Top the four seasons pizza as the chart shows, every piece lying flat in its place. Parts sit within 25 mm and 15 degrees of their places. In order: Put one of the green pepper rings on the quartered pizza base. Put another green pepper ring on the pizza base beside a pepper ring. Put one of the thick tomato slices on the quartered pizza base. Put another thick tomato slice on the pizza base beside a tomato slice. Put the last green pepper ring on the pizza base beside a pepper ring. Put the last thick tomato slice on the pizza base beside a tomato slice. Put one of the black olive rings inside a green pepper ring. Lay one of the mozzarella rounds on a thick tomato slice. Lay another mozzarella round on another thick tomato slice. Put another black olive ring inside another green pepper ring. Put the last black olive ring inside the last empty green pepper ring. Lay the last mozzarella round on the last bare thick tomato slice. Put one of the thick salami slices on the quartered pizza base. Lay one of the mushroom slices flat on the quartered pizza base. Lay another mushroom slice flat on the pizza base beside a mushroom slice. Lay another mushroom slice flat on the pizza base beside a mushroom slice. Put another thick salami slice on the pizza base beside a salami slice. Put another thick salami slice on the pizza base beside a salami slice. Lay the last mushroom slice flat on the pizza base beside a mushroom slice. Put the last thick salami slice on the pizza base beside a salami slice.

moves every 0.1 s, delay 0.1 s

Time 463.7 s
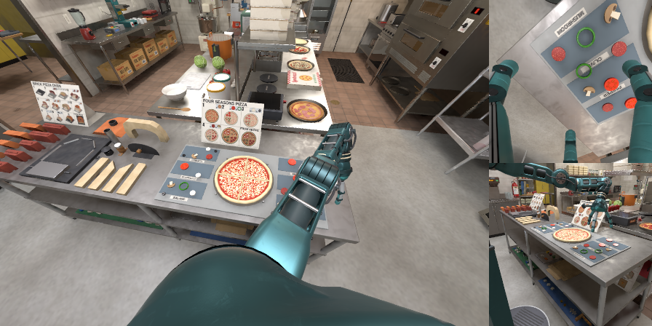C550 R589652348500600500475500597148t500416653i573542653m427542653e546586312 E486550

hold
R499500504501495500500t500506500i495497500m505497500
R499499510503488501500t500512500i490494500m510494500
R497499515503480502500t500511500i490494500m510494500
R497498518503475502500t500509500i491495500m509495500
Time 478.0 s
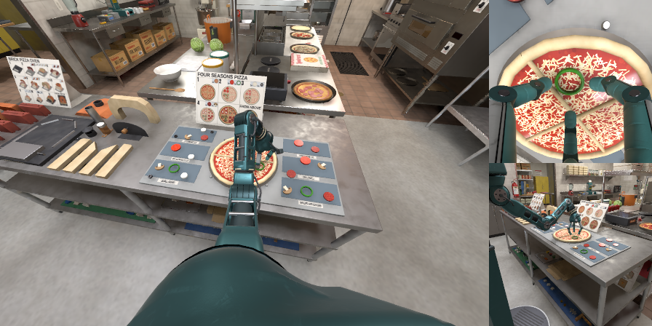C550 R518645377500600500405500470060t500462653i533519652m467519653e499617313 E486550

R500519501
R500520501
R500517501
R500512500
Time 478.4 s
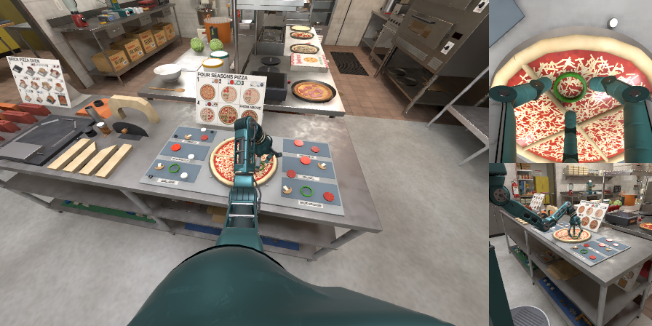C550 R518652378500600500405500470060t500462653i533519652m467519653e499619311 E486550

R500505500
hold
R500501500
Rt500503500i498499500m503498500
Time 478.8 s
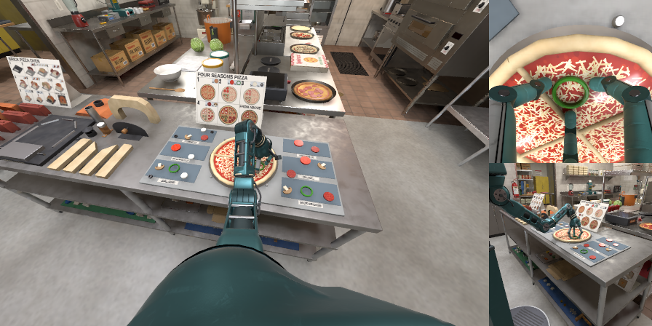C550 R518654378500600500405500470059t500462653i533519652m467519653e499620311 E486550

Rt500506500i496498500m505497500
hold
Rt500506500i496498500m505497500
Rt500503500i499499500m505497500
Rt500500499i501500500m505497500
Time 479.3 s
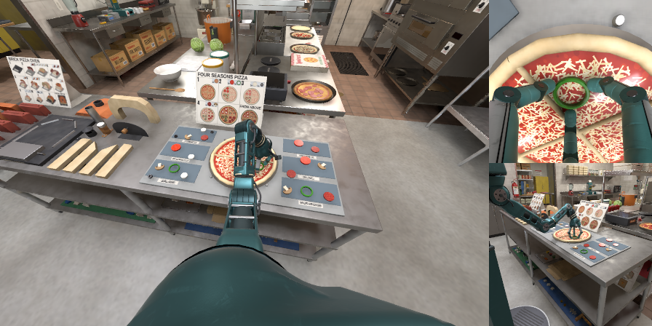C550 R518654378500600501405500470051t500468653i530517652m470517653e499620310 E486550

Rt500503499i498499500m502499499
Rt500507498i494496498m506496497
Ri493496498
R500497500m506497498
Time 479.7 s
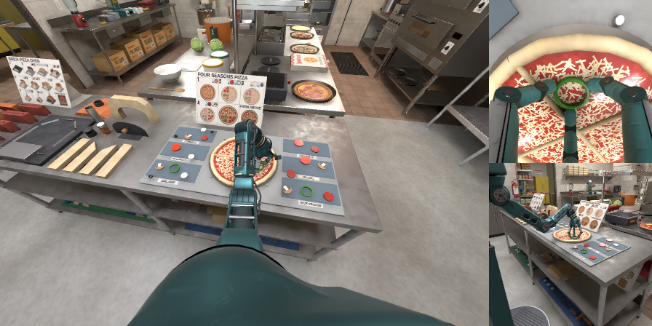C550 R518654378500600500405500470049t500469652i530517652m472516653e499620310 E486550

R500492500
R500485501
R500481500
R500482500
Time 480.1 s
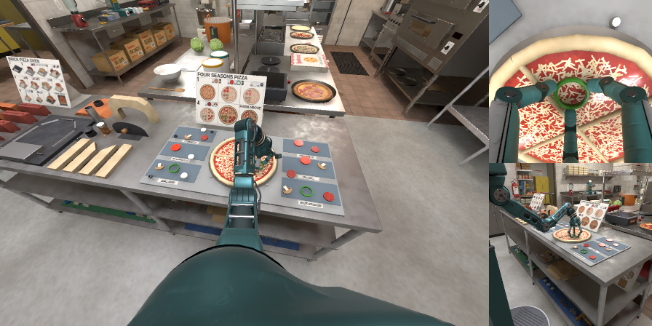C550 R518651378500600500405500470048t500470652i530517652m472516652e499619311 E486550

R500487500
hold
R500498500
hold
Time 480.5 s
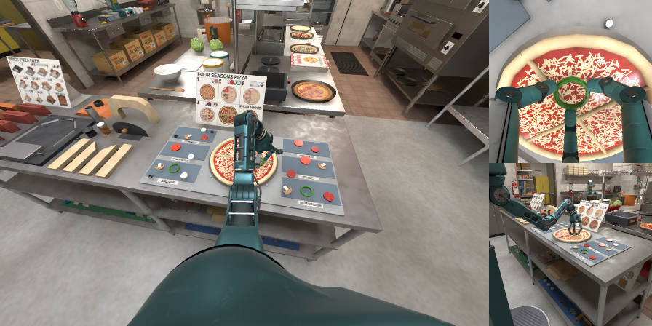C550 R518646378500600500405500470048t500470652i530517652m472516652e499617313 E486550

hold
R494498500499499500500
R487497502499498500500
R475497504500497500500
R464498505500497500500
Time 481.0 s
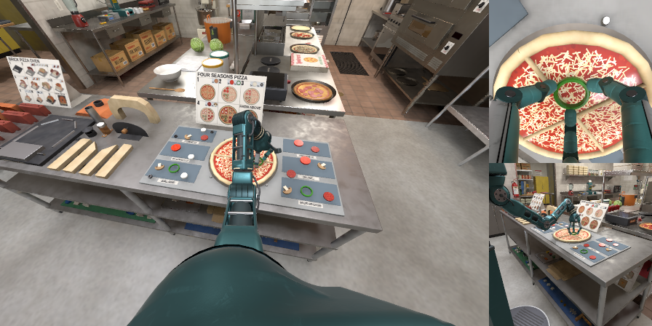C550 R515645378500600499405500469048t500470652i529517652m472516652e497616313 E486550

R455499507500497500500
R452502507500497500500
R455506506
R463510505500498500500
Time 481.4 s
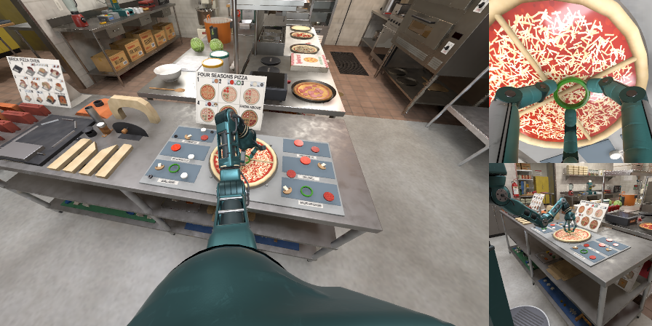C550 R498645381500600499406500465048t500470652i529517652m472516652e488614315 E486550

R476514504
R488518502
R496517500
R500513500t500504499i495497499m504498499
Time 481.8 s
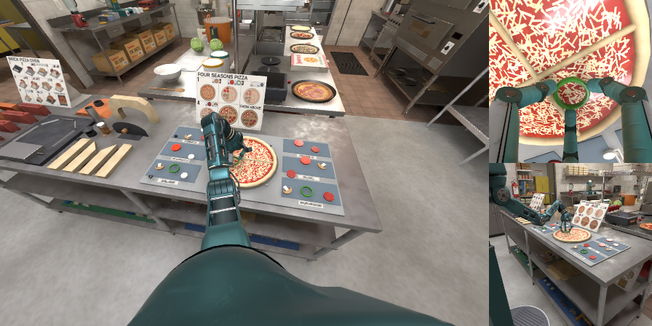C550 R487650382501600499407500463048t500470652i529517652m472516652e483613314 E486550

Rt500501500i498499500m501499500
Rt500499500i501500500m499500500
R500500500t500499500i501501500m499501500
Rt500498500i502501500m498501500
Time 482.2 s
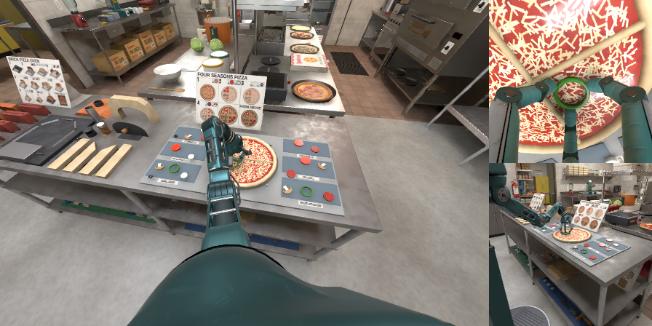C550 R487654382500600499407500463051t500468653i530518653m471517652e483614314 E486550

Rt500498500i502501500m498501500
hold
Rt500497500i500500499
Ri499499500
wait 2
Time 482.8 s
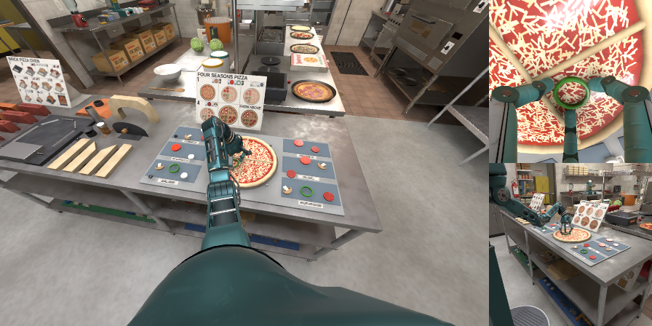C550 R487654382500600499407500463056t500465653i532518652m469518652e483614314 E486550

R500492500
R503484499501500500500t500497500i502501500m498501500
R514478494t500495500i504502500m496502500
R528479487
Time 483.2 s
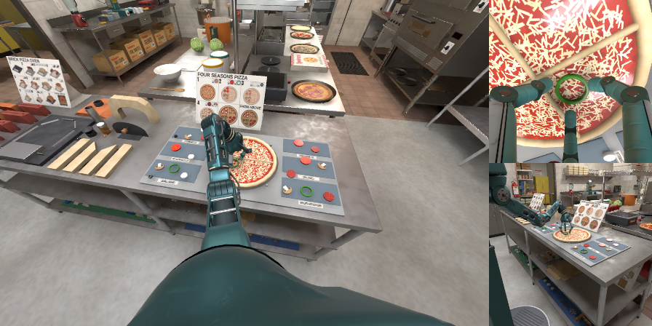C550 R488650382500600500407500463058t500463653i532518653m468518652e483613314 E486550

R541483480
R548490477
R551495476499499500500
R552497475
